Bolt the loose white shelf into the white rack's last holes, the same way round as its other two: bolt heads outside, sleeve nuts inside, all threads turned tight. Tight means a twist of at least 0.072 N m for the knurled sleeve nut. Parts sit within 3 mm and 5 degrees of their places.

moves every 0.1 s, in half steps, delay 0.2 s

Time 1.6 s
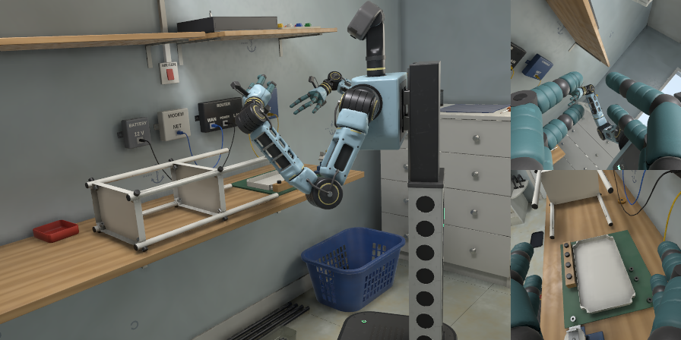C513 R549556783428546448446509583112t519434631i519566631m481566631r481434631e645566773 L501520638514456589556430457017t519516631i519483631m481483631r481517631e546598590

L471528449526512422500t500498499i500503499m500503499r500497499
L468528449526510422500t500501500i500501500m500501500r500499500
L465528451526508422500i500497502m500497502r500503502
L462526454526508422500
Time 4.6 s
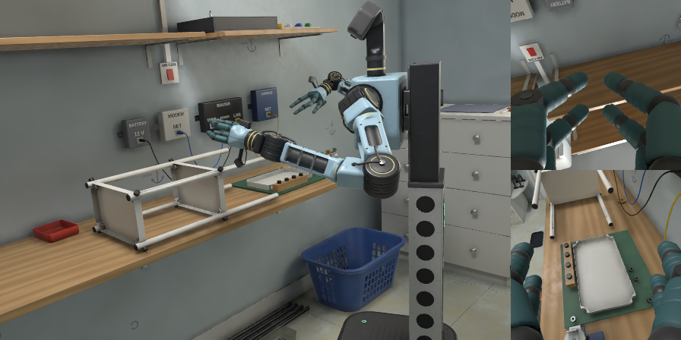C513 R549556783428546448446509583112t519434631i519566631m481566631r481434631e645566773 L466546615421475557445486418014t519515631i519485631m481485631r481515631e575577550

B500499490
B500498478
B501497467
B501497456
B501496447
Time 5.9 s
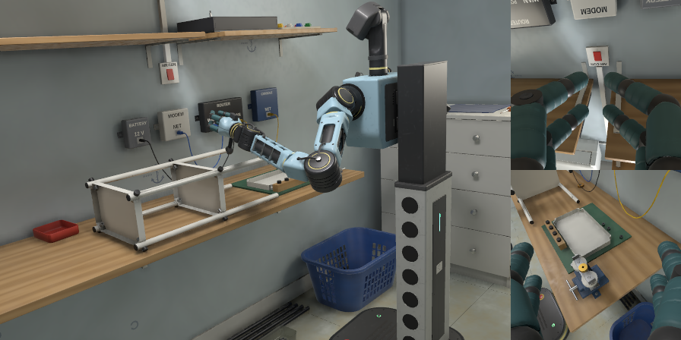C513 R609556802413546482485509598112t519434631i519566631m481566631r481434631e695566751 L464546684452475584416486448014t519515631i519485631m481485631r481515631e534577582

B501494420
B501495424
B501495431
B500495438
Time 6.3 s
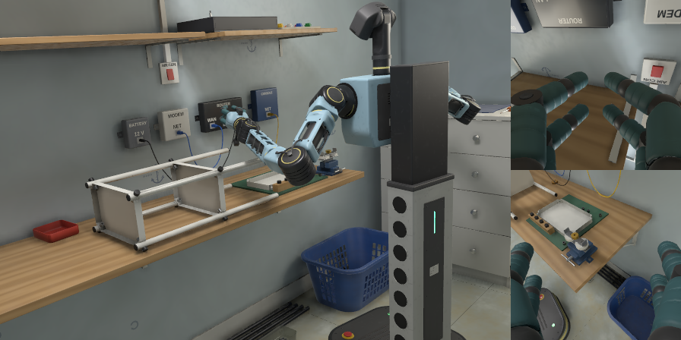C513 R644556801411546503508509599112t519434631i519566631m481566631r481434631e715566732 L475546720473475593406486469014t519515631i519485631m481485631r481515631e520577604

B500496447
B501497456
B501498466
B501498477
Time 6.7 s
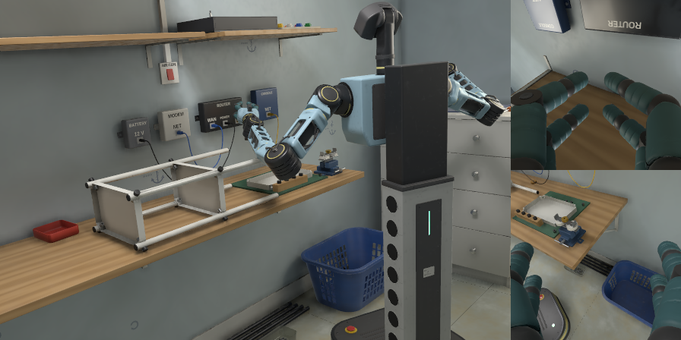C513 R669556795413546518525509596112t519434631i519566631m481566631r481434631e727566716 L489546744489475596402486485014t519515631i519485631m481485631r481515631e514577620

B500499489
hold
hold
hold
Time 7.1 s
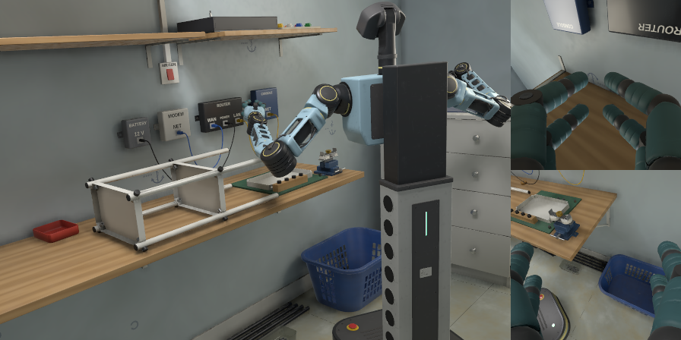C513 R677556792414546523530509595112t519434631i519566631m481566631r481434631e729566712 L494546752494475597401486491014t519515631i519485631m481485631r481515631e512577625

hold
hold
R500498497 L500498497
R500490497e500490500 L500490497e500490500
R500476497e500478500 L500476497e500478500
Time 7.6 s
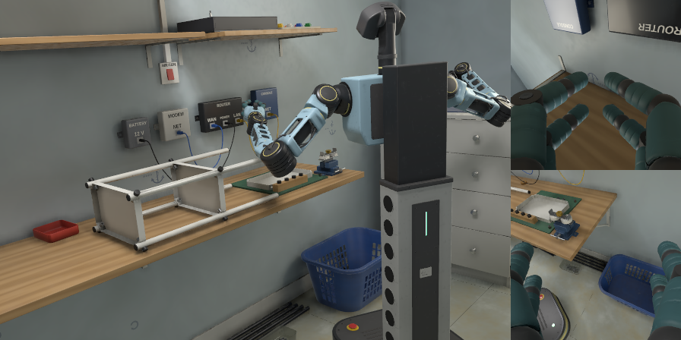C513 R676556792414546523530509595112t519434631i519566631m481566631r481434631e729566712 L494546751494475597401486491014t519515631i519485631m481485631r481515631e512577625

R500458497e500460500 L500458497e500460500
R500442497e501446502 L500442497e496444498
R500432497e501438504 L500432497e490430498
R500432497e501438504 L500432497e493432498
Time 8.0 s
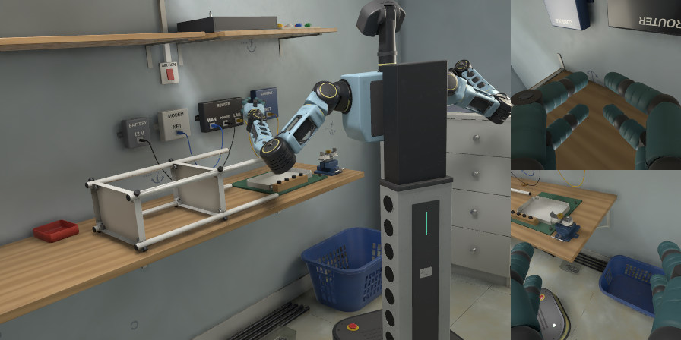C513 R676551792414546523530509595112t519434631i519566631m481566631r481434631e729561712 L494541751494475597401486491014t519515631i519485631m481485631r481515631e512572625

R500436497e500440503 L500436497e497436500
R499436498e500440500 L499438498e498438501
R499438498e500440500 L499440498e500440500
R499440498e500440500 L499440498e501442502
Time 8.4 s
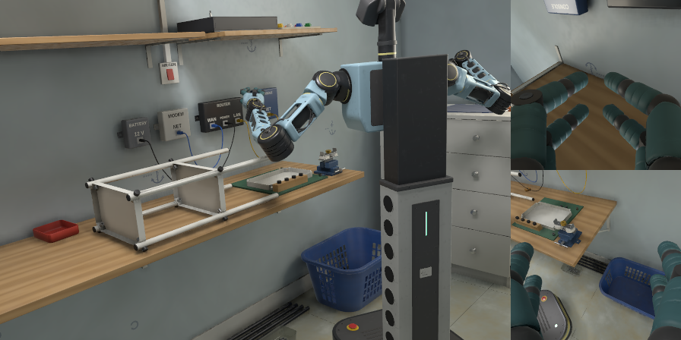C513 R676541792414546523530509595112t519434631i519566631m481566631r481434631e729552713 L494531751494475597401486491014t519515631i519485631m481485631r481515631e511561625

R500440497e500440500 L500440497e501442502
R500440497e500442500 L500440497e500442500
R500440497e500442500 L500440497e500442500
R500442497e500442500 L500442497e500442500
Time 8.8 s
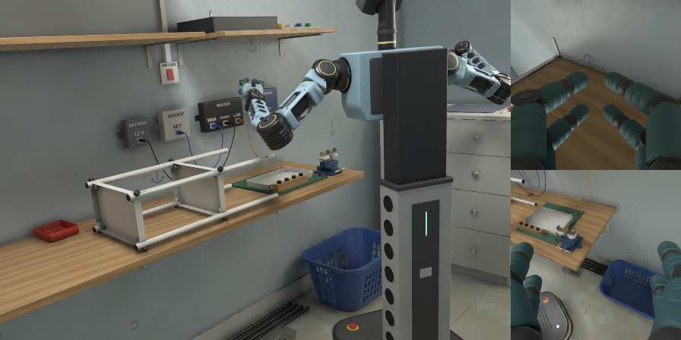C513 R676530792414546523530509595112t519434631i519566631m481566631r481434631e729542713 L494521751494475597401486491014t519515631i519485631m481485631r481515631e511552625

R500446497e499444498 L500446497e504448502
R500456497e499450496 L500456497e513458503
R500472497
hold
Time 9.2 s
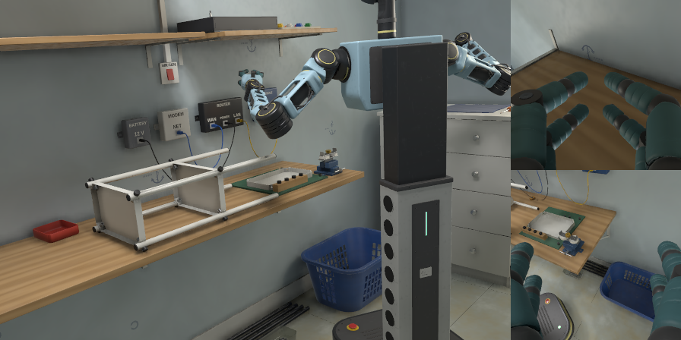C513 R676522792414546523530509595112t519434631i519566631m481566631r481434631e729534712 L494513751494475597401486490014t519515631i519485631m481485631r481515631e512544625

hold
hold
hold
L490516503501494489500
L478536511502488477500
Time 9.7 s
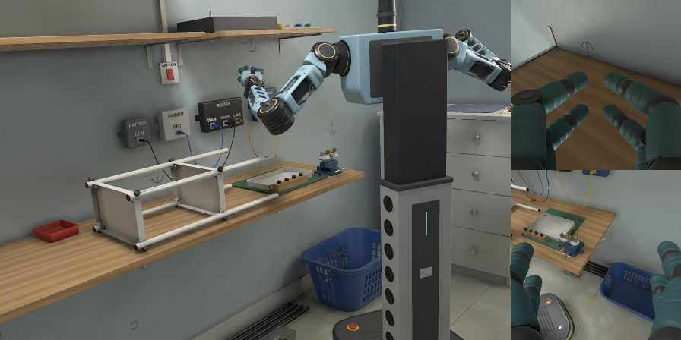C513 R676522792414546523530509595112t519434631i519566631m481566631r481434631e729532712 L494512751494475597401486490014t519515631i519485631m481485631r481515631e513542625

L461566519504478461500
L451592525504468445500
L448610525504464435500
L454620522501462429500
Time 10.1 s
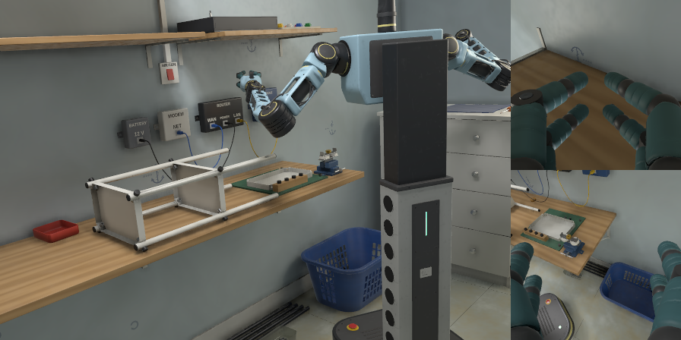C513 R676521792414546523530509595112t519434631i519566631m481566631r481434631e729532712 L489520754481476595402503482014t519515631i519485631m481485631r481515631e514547628

L461624519500462428500
L469626515497460427500
L476626512494460427500
L485624513493462428500
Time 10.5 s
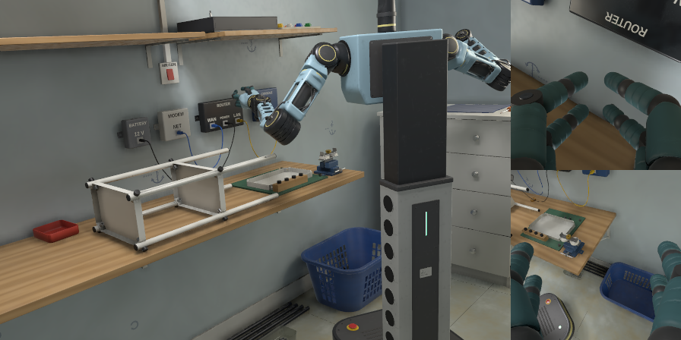C513 R676521792414546523530509595112t519434631i519566631m481566631r481434631e729531712 L481541758452489587418542460014t519515631i519485631m481485631r481515631e518554634

L492622512492462427500
L497618513490464428500e518534557
L503616513487464428500e519532564
L509612514484464427500e521530570
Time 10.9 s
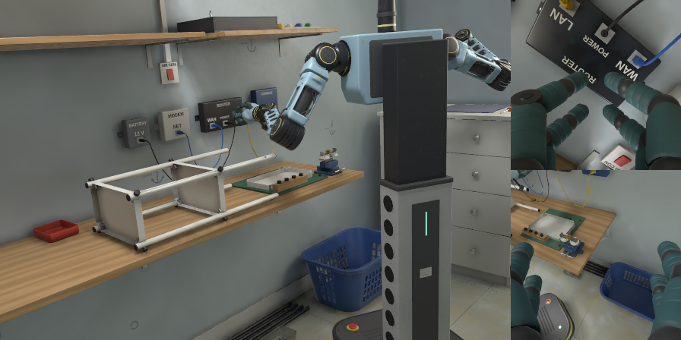C513 R676521792414546523530509595112t519434631i519566631m481566631r481434631e729532712 L479558760438511577445564446014t519515631i519485631m481485631r481515631e523560642

L515608516483464429500e525530578
L520606518482464427500
L526602520480464428500
L531596521477464428500
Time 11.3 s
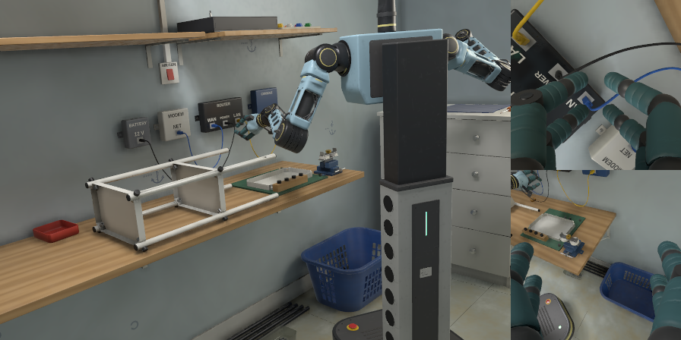C513 R676521792414546523530509595112t519434631i519566631m481566631r481434631e729532712 L480578762434546560488572432014t519515631i519485631m481485631r481515631e526565652

L537590524476466429500
L540586524473466429500
L544582526471468430500
L546576527469468430500
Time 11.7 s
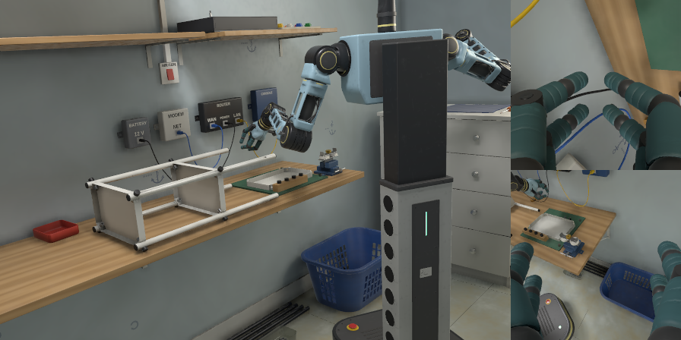C513 R676521792414546523530509595112t519434631i519566631m481566631r481434631e729532712 L485592765445572543523563425014t519515631i519485631m481485631r481515631e531567668

L548568528467470434500
L548560528465472435500
L549552525466474440500
L546544522469476443500
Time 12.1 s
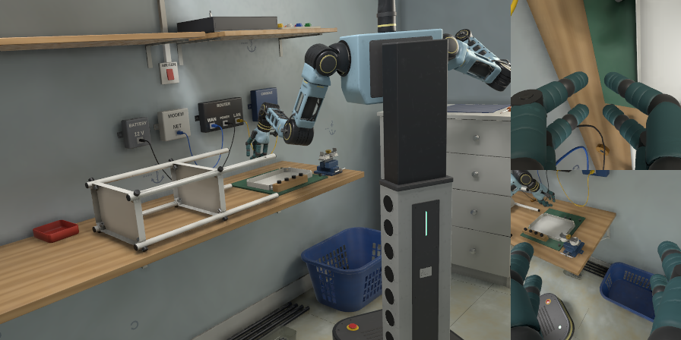C513 R676522792414546523530509595112t519434631i519566631m481566631r481434631e729532712 L493604769469593521553535423014t519515631i519485631m481485631r481515631e534564686

L541534518473480452500
L533526515478484461500
L519514508485490476500
L510506502
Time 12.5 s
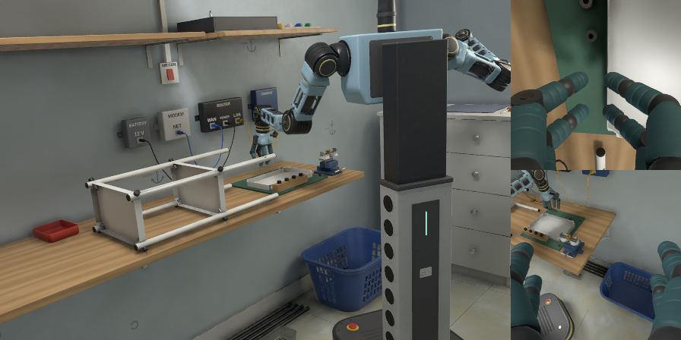C513 R676522793414546523530509595112t519434631i519566631m481566631r481434631e729532712 L501611772496600502569504427014t519515631i519485631m481485631r481515631e534557700

hold
hold
hold
hold
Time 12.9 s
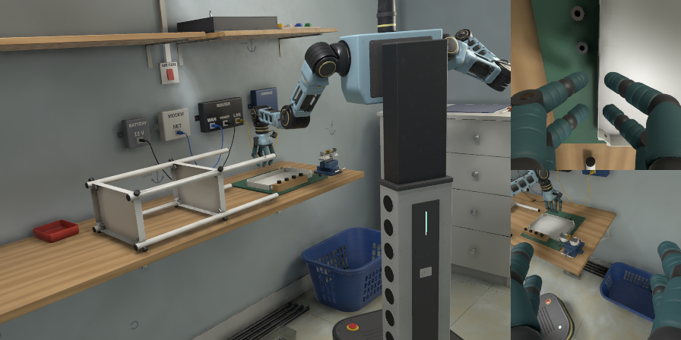C513 R677521792414546523530509595112t519434631i519566631m481566631r481434631e729532712 L502612773500600500570500428014t519515631i519485631m481485631r481515631e533554703

L500510497
L501522494
L502540493
L501550492
L502552493
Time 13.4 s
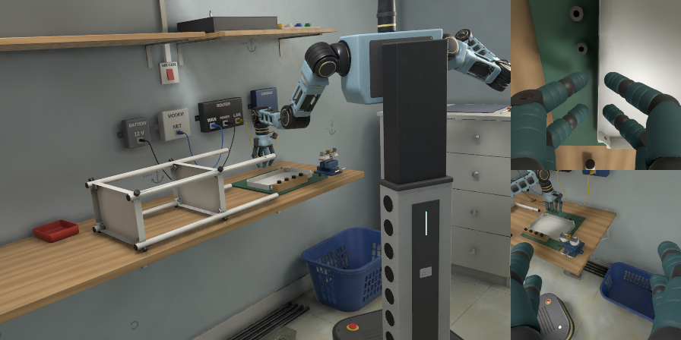C513 R676521792414546523530509595112t519434631i519566631m481566631r481434631e729532712 L502615772500600500570500428014t519515631i519485631m481485631r481515631e533554703

L501548494
L499538496
L499528496
L499518496
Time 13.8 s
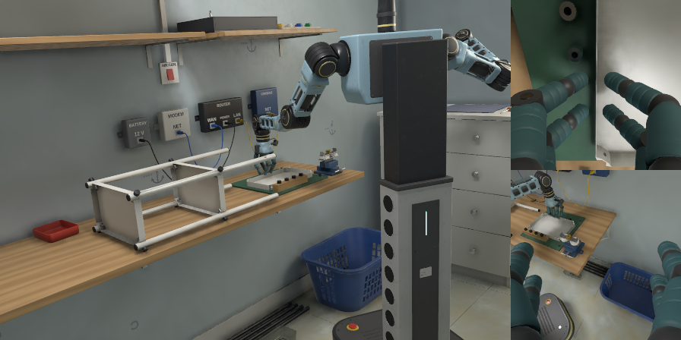C513 R676521792414546523530509595112t519434631i519566631m481566631r481434631e729532712 L502623772500600500570500428014t519515631i519485631m481485631r481515631e534554703

hold
hold
L499500498
hold
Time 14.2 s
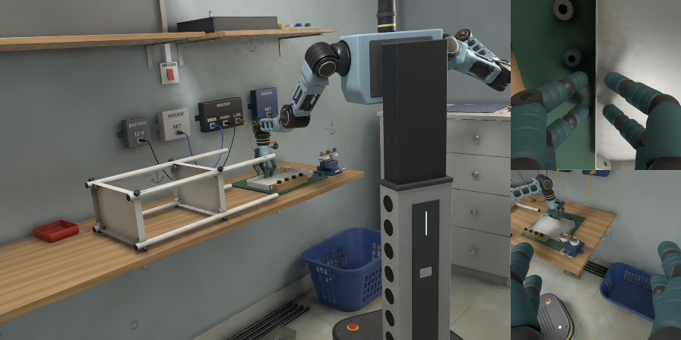C513 R676521792414546523530509595112t519434631i519566631m481566631r481434631e729532712 L502624772500600500570500428014t519515631i519485631m481485631r481515631e533554704

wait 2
Lt500495500i500505500m500505500r500495500
hold
Lt500495500i500506500m500506500r500494500
Lt500495500i500506500m500506500r500494500
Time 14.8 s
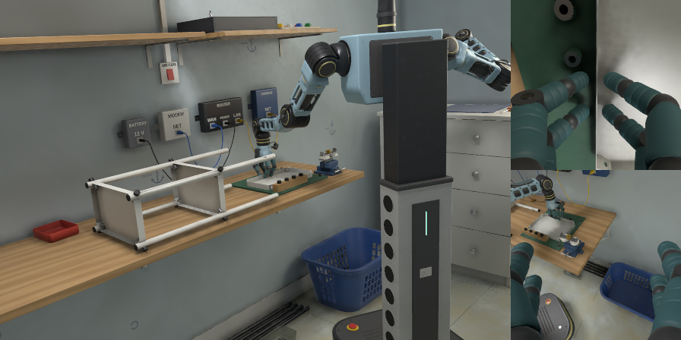C513 R676521792414546523530509595112t519434631i519566631m481566631r481434631e729532712 L502624772500600500570500428008t519512631i519488631m481488631r481512631e533553704

Lt500495500i500506500m500506500r500494500
Lt500499500i500503500m500503500r500498500
Lt500489494i500518490m500518490r500481490
Lt500478485i500533475m500533475r500466474
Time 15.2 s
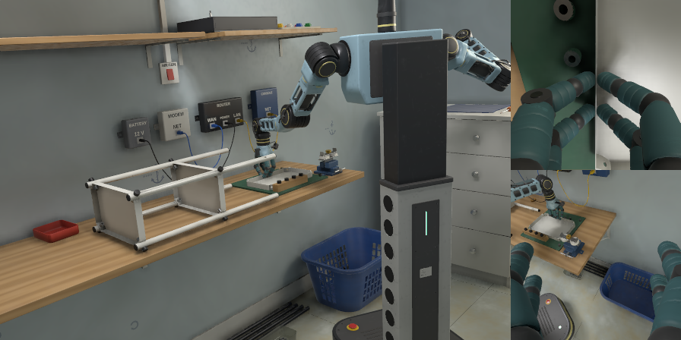C513 R677521792414546523530509595112t519434631i519566631m481566631r481434631e729532712 L502624772500600500570500428000t519509631i519493632m481493632r481509632e533553704

Lt500470478i500541461m500541461r500457460
Lt500472480i500540463m500540463r500458462
hold
Lm500539464
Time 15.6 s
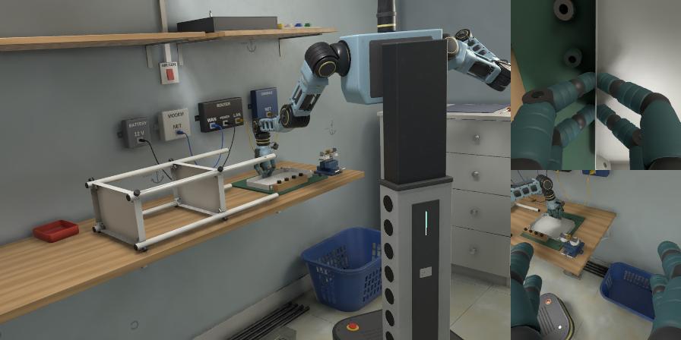C513 R676521792414546523530509595112t519434631i519566631m481566631r481434631e729532712 L502625772500600500570500428000t519506629i519495630m481495630r481506631e533553704

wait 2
L499490498504498502500
L499480498507498505500
L499466498512500511500
L499454498515500516500
L500440497522500521500
L503430495526500525500
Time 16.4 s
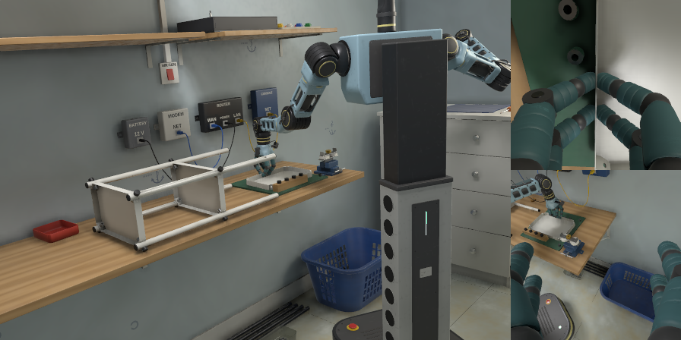C513 R676521793414546523530509595112t519434631i519566631m481566631r481434631e729532712 L502622772496600503570505429000t519506629i519495630m481495630r481506631e535557700

L507420489530500530500
L513416484536500535500
L522412474541500541500
L533412465549500548500
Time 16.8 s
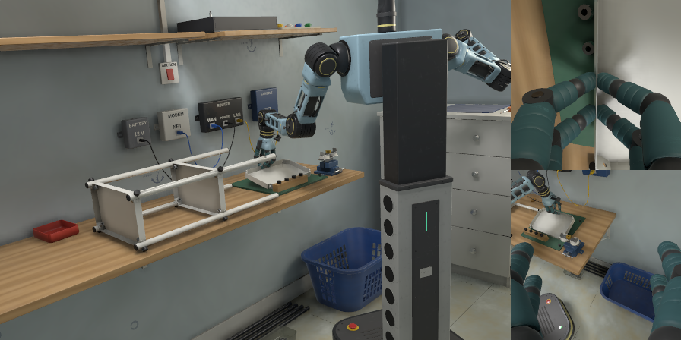C513 R676521793414546523530509595112t519434631i519566631m481566631r481434631e729532712 L502610772480596520567528432000t519506630i519495630m481495630r481506631e539564689

L541414456553500552500
L549420449556500555500
L555428444557500557500
L560434441558502558500
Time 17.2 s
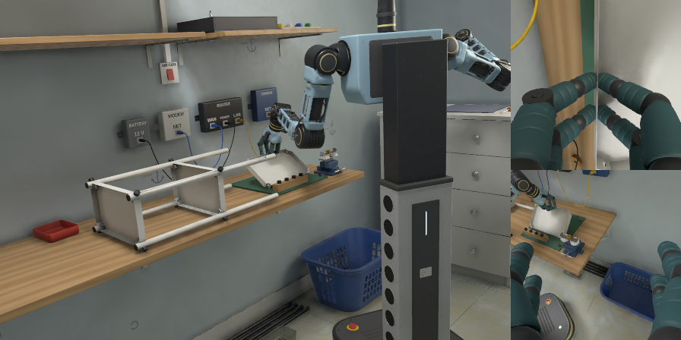C513 R676521792414546523530509595112t519434631i519566631m481566631r481434631e729532712 L507597766456579543555562444000t519507630i519495630m481495630r481507631e546571670

L561430439560502557500e552488359
L561422442558506556500i500539465r500459462
L555404447555520548500
L547390454549536540500
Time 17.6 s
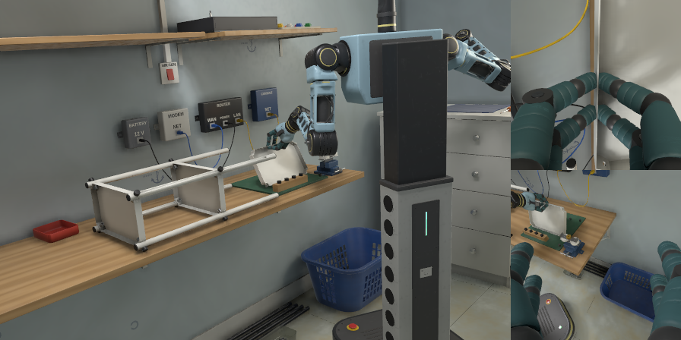C513 R676521792414546523530509595112t519434631i519566631m481566631r481434631e729532712 L515585758437545563532589468000t519507630i519495630m481495630r481507631e554570647

L531394456541554531500
L514412457532566523500e399426383
L490438454523574515500e370404389
L468460451514580507500
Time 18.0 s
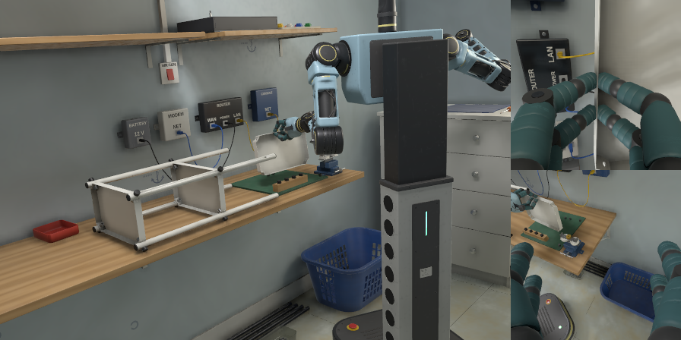C513 R677522792414546523530509595112t519434631i519566631m481566631r481434631e729531712 L521571752444518581511598485000t519507630i519496630m481495630r481507631e548563629

L450474448505582503500
L440482446500584500500
L435486442498584501500
L431488441496582501500
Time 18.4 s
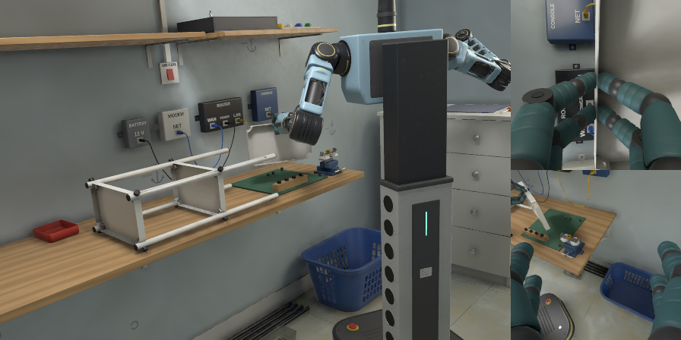C513 R676521792414546523530509595112t519434631i519566631m481566631r481434631e729532712 L517565745482510598501600490000t519507630i519495630m481495630r481507631e529546615

L428490440497582500500m500538465r500458461
L423488441497582500500
L423488444500582500500
L424488446500578500500
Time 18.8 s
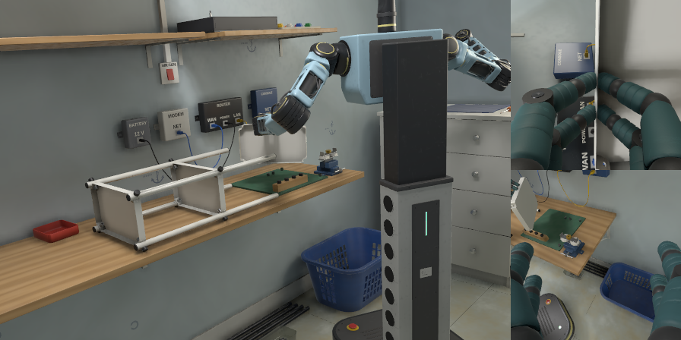C513 R676521792414546523530509595112t519434631i519566631m481566631r481434631e729532712 L508564737527513596496599488000t519507630i519495630m481495630r481507631e519539616

L435500455500568500500
L448516465500554500500
L465540477501534502500
L481560487
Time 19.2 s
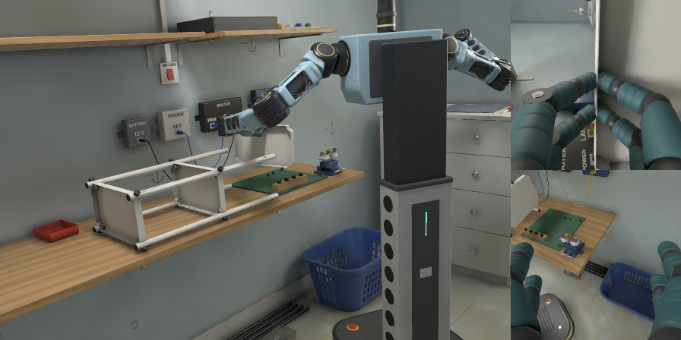C513 R676521792414546523530509595112t519434631i519566631m481566631r481434631e729532712 L498563729563513577492599490000t519507630i519495630m481495630r481507631e505535628

L494564492
L499556496
L502536499
hold
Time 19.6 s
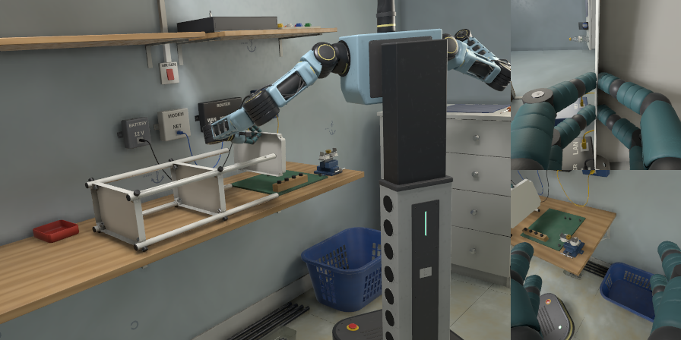C513 R676521792414546523530509595112t519434631i519566631m481566631r481434631e729532712 L495573726571513569491599491000t519507630i519495630m481495630r481507631e502537635

hold
hold
hold
hold
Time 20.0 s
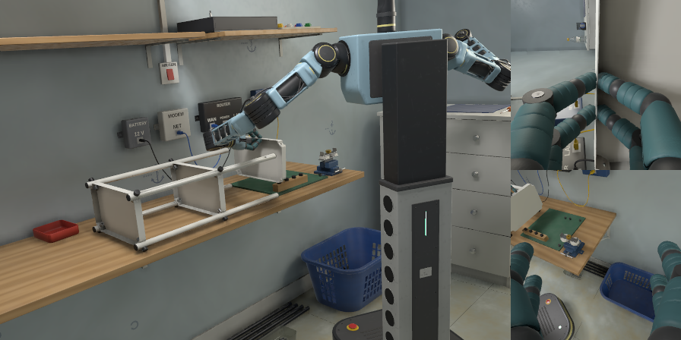C513 R676521792414546523530509595112t519434631i519566631m481566631r481434631e729532712 L495576727571513569490599491000t519507630i519495630m481495630r481507631e503538636

L496500493498500501500
L491506486
L485512476497498503500
L480518470497498503500t500473481i500538466r500458460
L478520467497498503500
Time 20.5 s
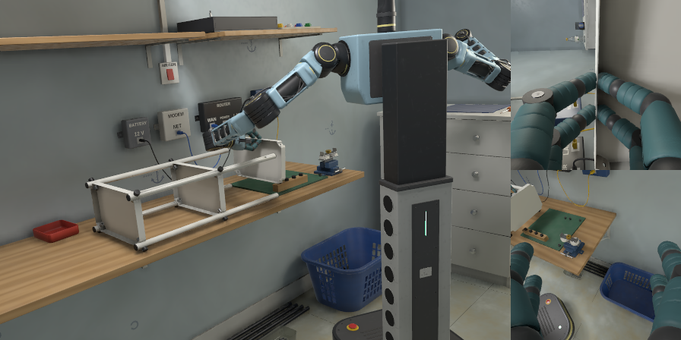C513 R676521792414546523530509595112t519434631i519566631m481566631r481434631e729532712 L493577725570515570490599490000t519507630i519495630m481495630r481507631e502538635

L478524467497498503500
L483526476
L488530482
L494528489
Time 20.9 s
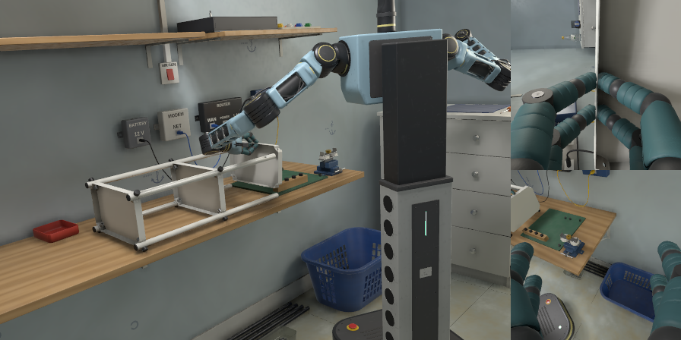C513 R676521792414546523530509595112t519434631i519566631m481566631r481434631e729532712 L490581721569516570489599488000t519507630i519495630m481495630r481507631e502538635

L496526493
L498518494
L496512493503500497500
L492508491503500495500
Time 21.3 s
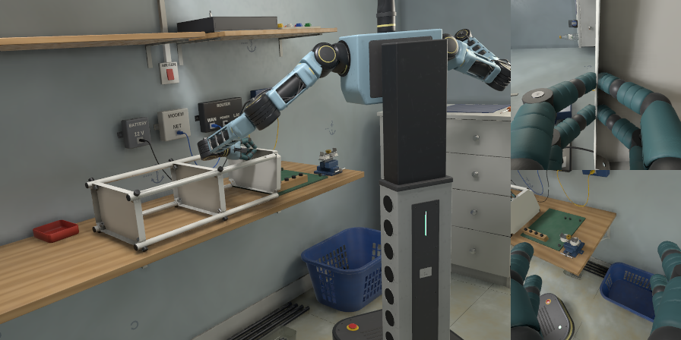C513 R676521792414546523530509595112t519434631i519566631m481566631r481434631e729532712 L489585719569517570488599488000t519507630i519495630m481495630r481507631e503540637

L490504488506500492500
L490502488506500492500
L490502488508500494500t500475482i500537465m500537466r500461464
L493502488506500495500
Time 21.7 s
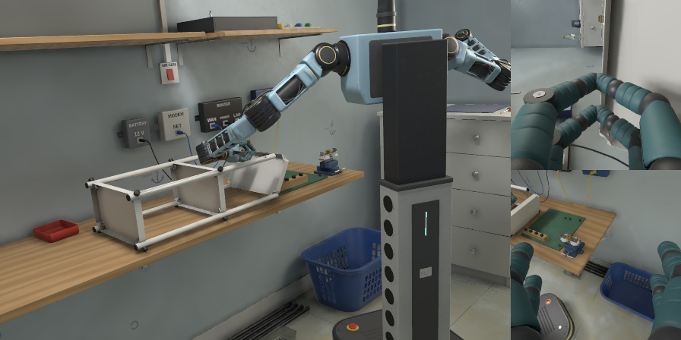C513 R676521792414546523530509595112t519434631i519566631m481566631r481434631e729531712 L487586718570512571492599491000t519504628i519497629m481497629r481505630e503542640

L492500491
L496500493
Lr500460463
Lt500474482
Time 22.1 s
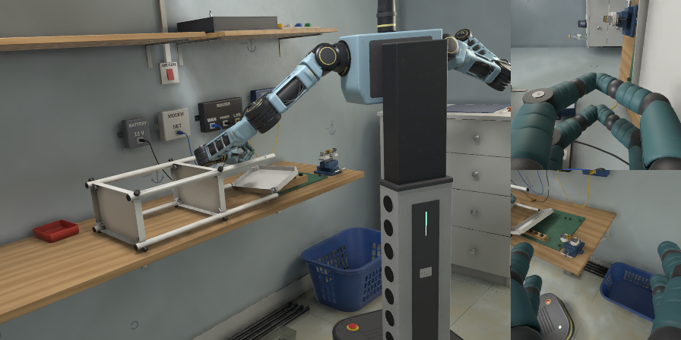C513 R676521792414546523530509595112t519434631i519566631m481566631r481434631e729532712 L486586717570509571494600493000t519505628i519496629m481497629r481506630e503543642

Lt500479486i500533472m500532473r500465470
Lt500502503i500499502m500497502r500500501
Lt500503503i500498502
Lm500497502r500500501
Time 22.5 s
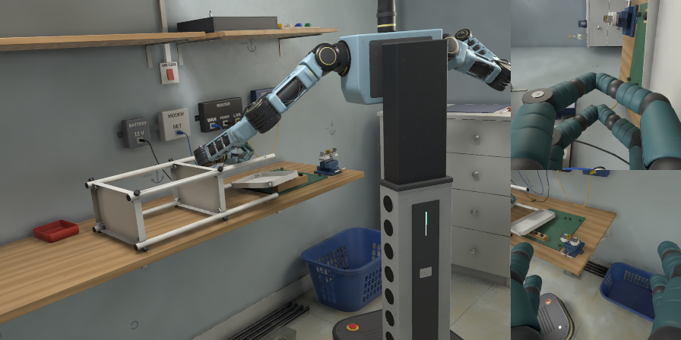C513 R676521792414546523530509595112t519434631i519566631m481566631r481434631e729532712 L486586717570509571494600493000t519506630i519494631m481495630r481507631e503543642

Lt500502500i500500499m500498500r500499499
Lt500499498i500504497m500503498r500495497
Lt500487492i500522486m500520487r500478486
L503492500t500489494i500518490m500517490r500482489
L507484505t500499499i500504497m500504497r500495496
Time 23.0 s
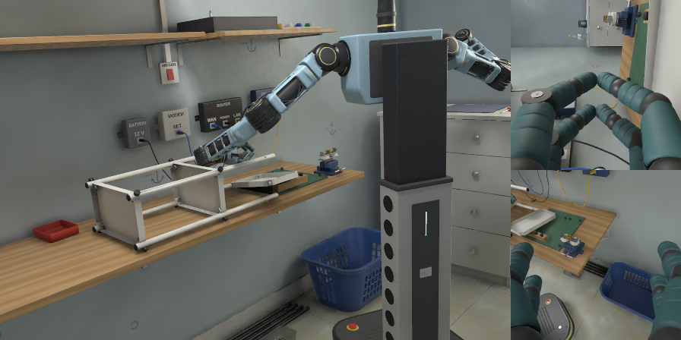C513 R676521792414546523530509595112t519434631i519566631m481566631r481434631e729531712 L486586717570509571494600493000t519507629i519495630m481494630r481506630e503543642

L513472513498500501500t500509502i500490501m500491501r500509501
L522462523497502503500t500511502i500486502m500487502r500513502
L532460536486502509500
L539466551473504517500i500493501m500493501r500507501e483456473
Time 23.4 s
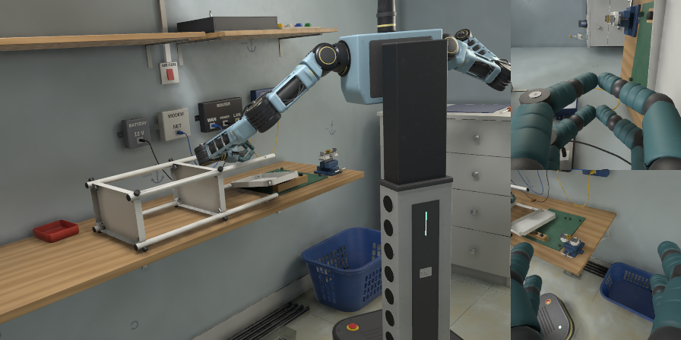C513 R676521792414546523530509595112t519434631i519566631m481566631r481434631e729531712 L488582719570510570493599492012t519515631i519487630m481487630r481514631e503541639

L548480564456506526500t500501500r500502500
L552490576444508533500m500499500
L557498585438510538500t500499500i500501500m500501500r500499500
L558506587436512542500
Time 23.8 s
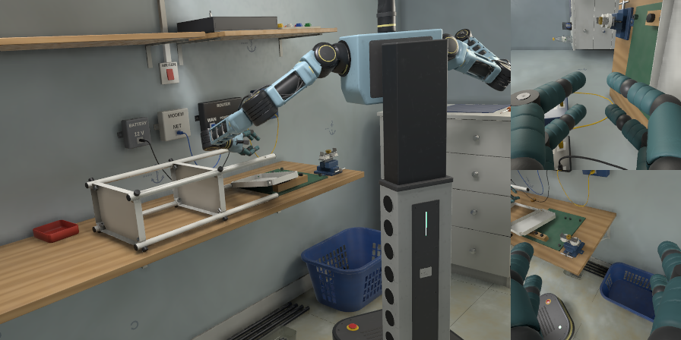C513 R676521792414546523530509595112t519434631i519566631m481566631r481434631e729532712 L495580729570535563480594471019t519518631i519483631m481482631r481518631e499533636

L556514578436512545500t500499500
L550524565437512549500t500499500m500501500r500499500
L546536553441512554500
L545546543443516557500t500499500i500501500m500501500r500499500
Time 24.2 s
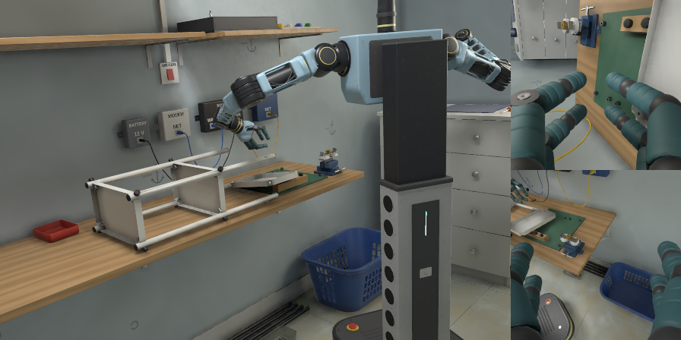C513 R676521793414546523530509595112t519434631i519566631m481566631r481434631e729532712 L505584740562568540457572445016t519516631i519484631m481483631r481517631e491523647

L545556539446518557500
L544560534449520557500
L537568526450520556500
L528574516455518555500
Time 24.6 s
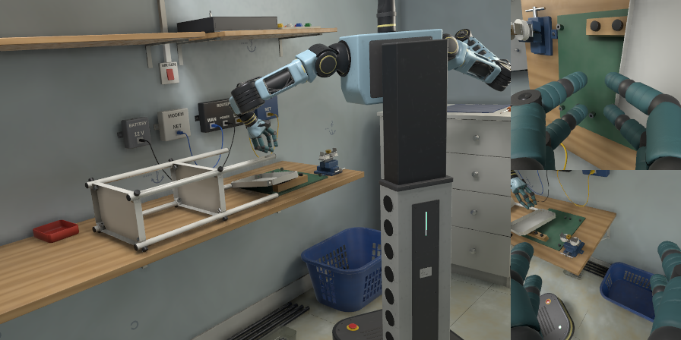C513 R676521792414546523530509595112t519434631i519566631m481566631r481434631e729532712 L511592745544588515437543435015t519516631i519484631m481484631r481516631e493531661

L518572506461516547500
L509564498469514538500
L503546495480510526500
hold
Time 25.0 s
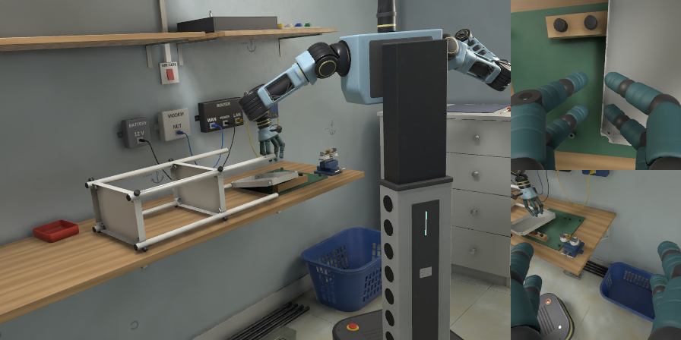C513 R676521793414546523530509595112t519434631i519566631m481566631r481434631e729532712 L514604747518598490423508436015t519516631i519485631m481484631r481516631e498538675

hold
L500504497
hold
hold
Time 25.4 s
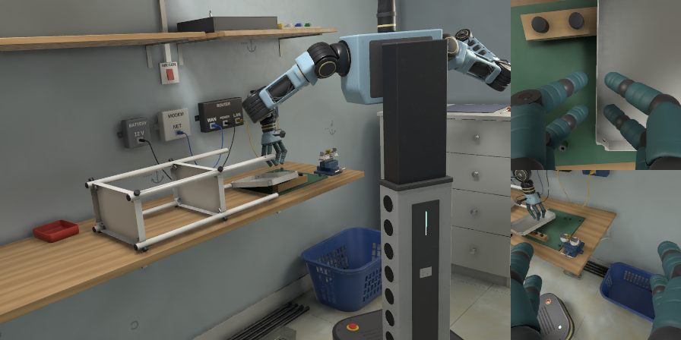C513 R676521792414546523530509595112t519434631i519566631m481566631r481434631e729532712 L514606746513598487422502437015t519516631i519485631m481484631r481516631e499540678

hold
L502508496
L502520493
L505534491
L505544491500500497500
L507546489
